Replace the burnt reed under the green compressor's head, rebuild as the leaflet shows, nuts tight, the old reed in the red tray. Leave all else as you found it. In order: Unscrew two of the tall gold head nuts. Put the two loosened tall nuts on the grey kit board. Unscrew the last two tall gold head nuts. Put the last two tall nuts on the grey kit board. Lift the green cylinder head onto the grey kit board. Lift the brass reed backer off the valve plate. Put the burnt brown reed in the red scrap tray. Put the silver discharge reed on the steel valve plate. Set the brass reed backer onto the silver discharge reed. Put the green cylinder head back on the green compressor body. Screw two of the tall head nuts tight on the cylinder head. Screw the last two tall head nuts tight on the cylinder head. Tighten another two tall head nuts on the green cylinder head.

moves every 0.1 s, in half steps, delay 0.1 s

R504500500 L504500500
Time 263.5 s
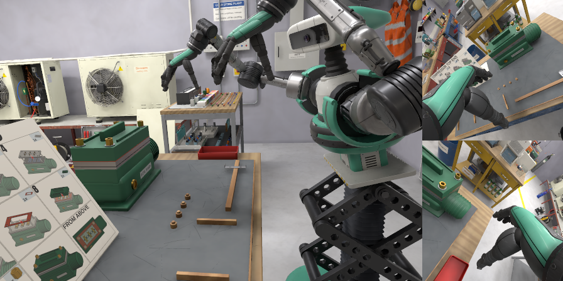C516 R473526519499600500400499508096t515488623i521606624m504606625r487607622l472604602e546522574 L519514419500600500600500492096t515512623i521394624m504394625r487393622l472396602e581521362

E494510
E480534
L502502501 E460568
E441602
E428624
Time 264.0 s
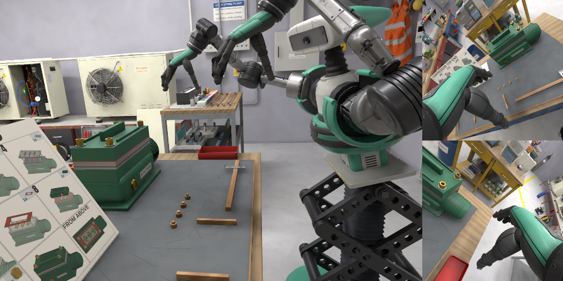C516 R473526519499600500400499508096t515488623i521606624m504606625r487607622l472604602e546522574 L519514419500600500600500492096t515512623i521394624m504394625r487393622l472396602e581521362

E424630
E431618
L504500500 E448589
hold
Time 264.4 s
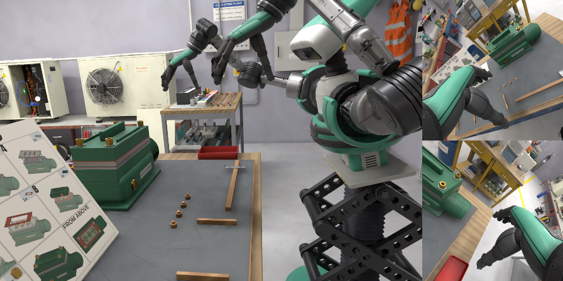C516 R473526519499600500400499508096t515488623i521606624m504606625r487607622l472604602e546522574 L519514419500600500600500492096t515512623i521394624m504394625r487393622l472396602e581521362

hold
hold
hold
hold
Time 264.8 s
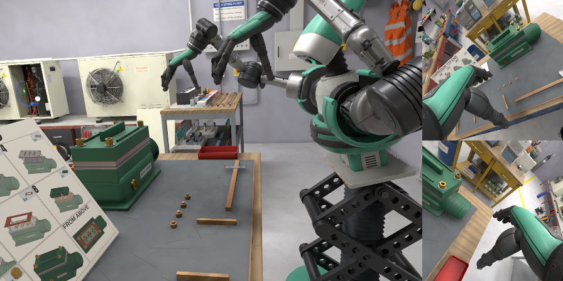C516 R473526519499600500400499508096t515488623i521606624m504606625r487607622l472604602e546522574 L519514419500600500600500492096t515512623i521394624m504394625r487393622l472396602e581521362

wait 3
Li499500500m500513500r500505501
Li497500500m500539491r500528499l501515506
Li495500500m501557468r501560478l505546502
Li495500500m502547453r502559452l507563478
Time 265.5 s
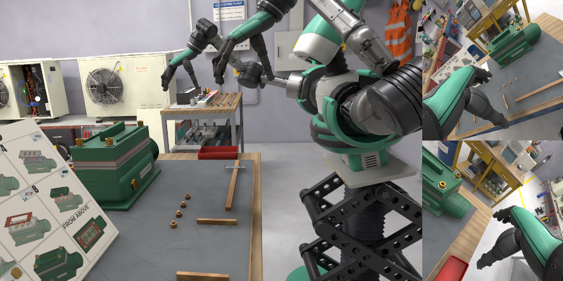C516 R473526519499600500400499508096t515488623i521606624m504606625r487607622l472604602e546522574 L519514419500600500600500492095t515512623i520394624m504410625r487402623l472398604e581521362

Lm502524459r504535447l506548454
Ll503521458
Ll501502479
Lr500500498l500499493
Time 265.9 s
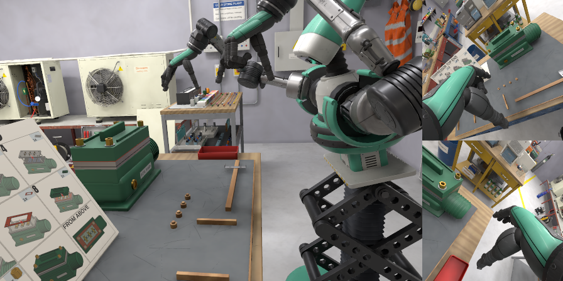C516 R473526519499600500400499508096t515488623i521606624m504606625r487607622l472604602e546522574 L519514419500600500600500492072t515512623i515395624m506456576r490460569l479462567e581521362

Lr500500499
Rm500498500 Ll500499497
Ri498500500m500481499r500489501l500498501
Ri496500500m500456485r500458494l502476507
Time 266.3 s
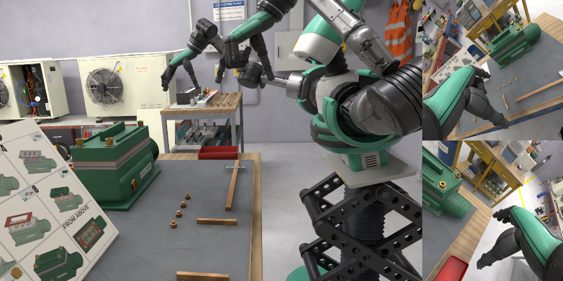C516 R473526519499600500400499508096t515488623i521606624m504605625r487606622l472604602e546522574 L519514419500600500600500492072t515512623i515395624m506457575r490460566l478461560e581521362

Ri495500500m502444462r502436467l506446496
Rm502458456r503448447l507438468
Ri498500500m502481468r502475456l504461454
Rl502488462
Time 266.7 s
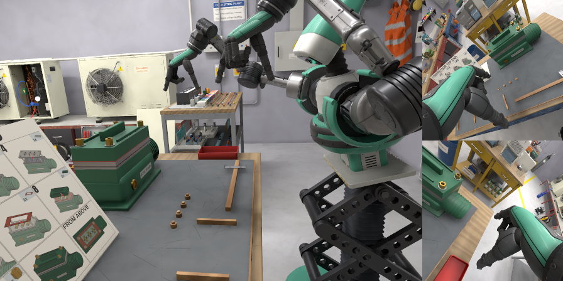C516 R473526519499600500400499508072t515488623i516604624m506546586r490540581l478542588e546522574 L519514419500600500600500492072t515512623i515395624m506457575r490460566l478461560e581521362

Rm500499493
Rm500500495r500501495l501501494
R502502500r500500498l500500498
R502504500r500500498
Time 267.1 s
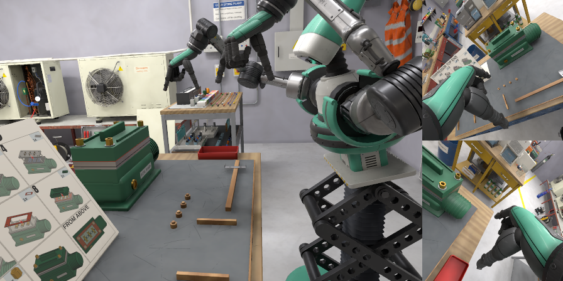C516 R473526519499600500400499508072t515488623i516605624m506544575r490540568l479539560e546522574 L519514419500600500600500492072t515512623i515395624m506457575r490460566l478461560e581521362

Rr500500498 L502502500
Rr500500498e497498492 Le496490500
R504502500r500501499e502492494 Le502484500
Rr500501499e504488496 Le506480498
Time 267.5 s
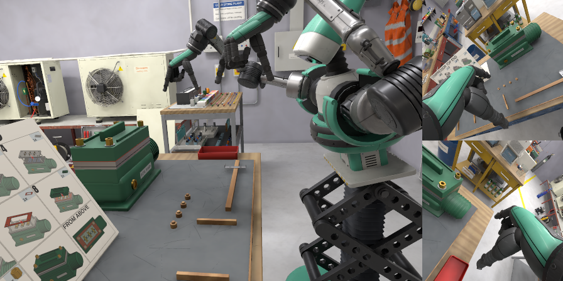C516 R472526519499600500400499508072t515488623i516605624m506544574r490539567l478539560e546522574 L519514419500600500600500492072t515512623i515395624m506457575r490460566l478461560e581521362

Re502492496 L506506500e506482498
R504502500e504488494 Le508476497
Re506486496 Le510474497
R504504500e508480495 Le510470497
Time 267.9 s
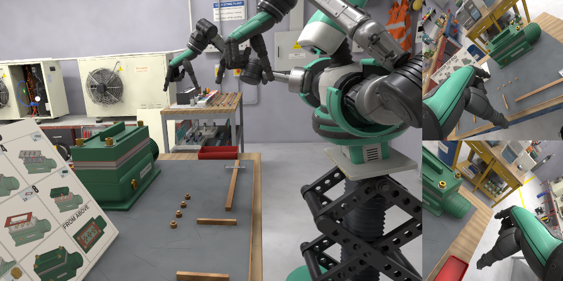C516 R472526519499600500400499508072t515488623i516605624m506544574r490540566l478539560e548519575 L519514419500600500600500492072t515512623i515395624m506457575r490460566l478461560e585518360

Re508480495 Le510468497
Re507476493 Le512464497
Re507478493 L504502502e512462497
Re507476493 Le512462499
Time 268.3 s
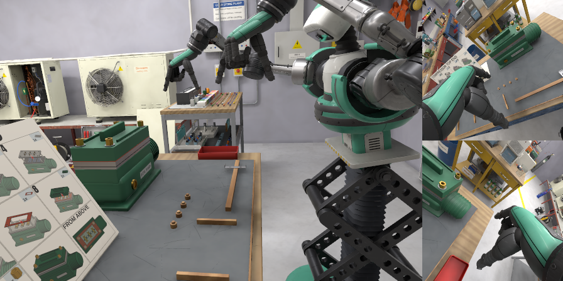C516 R473526519499600500400499508072t515488623i516605624m506544574r490540566l478539560e551514576 L519514419500600500600500492072t515512623i515395624m506457575r490460566l478461560e589513359

Re505478492 Le508464499
Re503482490 Le504468500
Re503482490 Le504466500
R504500500e503480490 Le504462500
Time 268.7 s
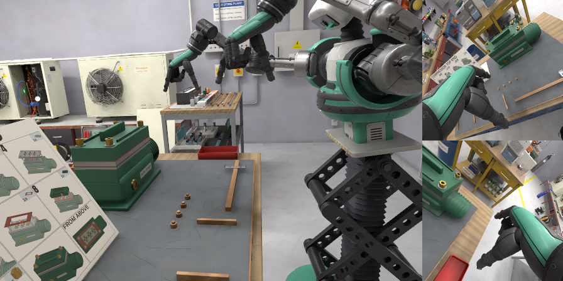C516 R472526519499600500400499508072t515488623i516605624m506544574r490540566l478539560e554509577 L519514419500600500600500492072t515512623i515395624m506457575r490460566l478461560e594508358

Re503480490 Le504462500
Re503480490 Le502462500
Re503480488 L504500500e502462500
R506502500e503480488 L504500500e502458500
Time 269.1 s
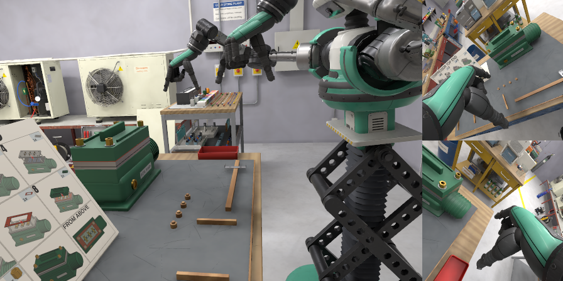C516 R472526519499600500400499508072t515488623i516605624m506544574r490540566l478539560e556504578 L519514419500600500600500492072t515512623i515395624m506457575r490460566l478461560e597502357

Re503476488 Le502454500
Re503474488 Le500452500
R504500500e501474486 Le500452500
Re499480486 L504500500e496458500
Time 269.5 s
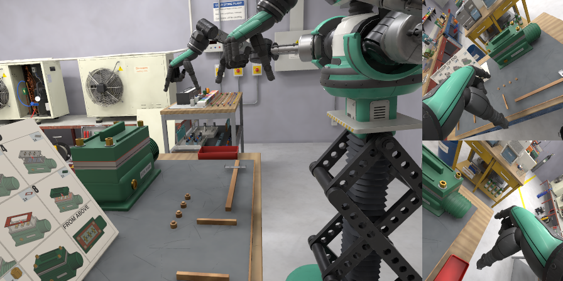C516 R473526519499600500400499508072t515488623i516605624m506544574r490540566l478539560e558498578 L519514419500600500600500492072t515512623i515395624m506457575r490460566l478461560e601496357

Re497486486 L504500500e492464503
Re495492486 Le488472503
Re495492486 Le486474503
R504498502 L504498500
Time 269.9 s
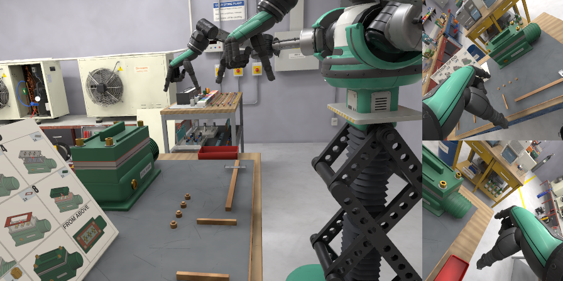C516 R472526519499600500400499508072t515488623i516605624m506544574r490540566l478539560e559494578 L519514419500600500600500492072t515512623i515395624m506457575r490460566l478461560e603491356

hold
hold
hold
hold
hold
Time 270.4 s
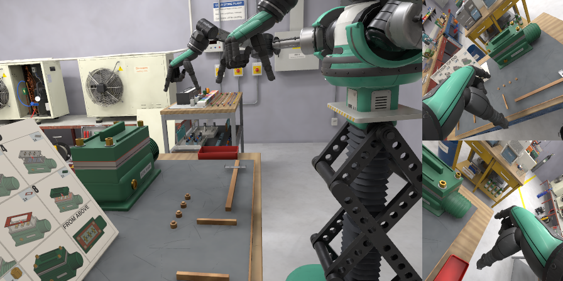C516 R472526519499600500400499508072t515488623i516605624m506544574r490540566l478539560e560494578 L519514419500600500600500492072t515512623i515395624m506457575r490460566l478461560e604491356

hold
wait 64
R506502498498500500500
R507504491494500498500
R511506485488502495500
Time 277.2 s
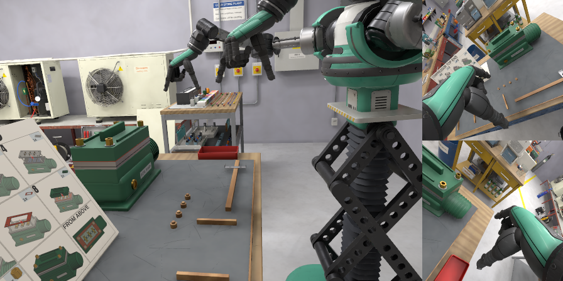C516 R473526518499600499400499508072t515488623i516605624m506544574r490540566l478539560e560494578 L519514419500600500600500492072t515512623i515395624m506457575r490460566l478461560e604490356

R514508477479504494500e493506487
R519510468473506490500e495506488
R525510460465508487500e495506490
R528510452459510483500e495512490
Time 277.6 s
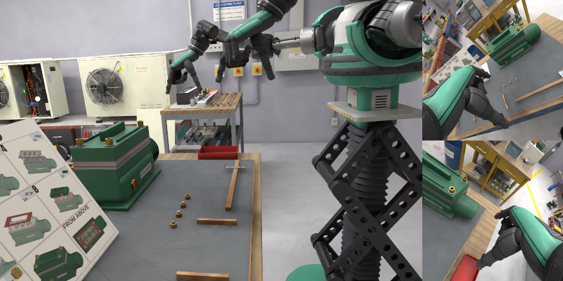C516 R475527513505599484401507511072t515488623i516605624m506544574r490540566l478539560e560494579 L519513419500600500600500492072t515512623i515395624m506457575r490460566l478461560e604490356

R532506445452514480500e495516490 L504502500
R535498439446516474500e495516490
R539492437441520469500e497518492
R541482434437524463500e497520492
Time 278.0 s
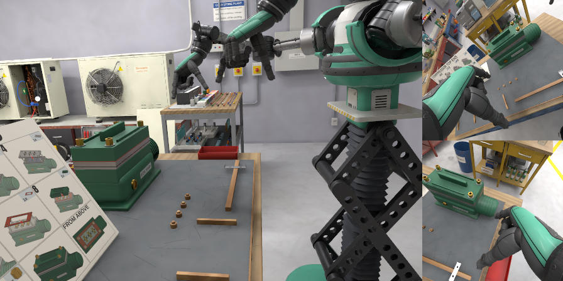C516 R482527500516585450405527515072t515488623i516605624m506544574r490540566l478539560e561496580 L519514419500600500600500492072t515512623i515395624m506457575r490460566l478461560e604490356

R541470434432526457500e500520494
R539460437428528452500e500518496
R535446443425530444500e502518498
R532438451422532434500e502520498
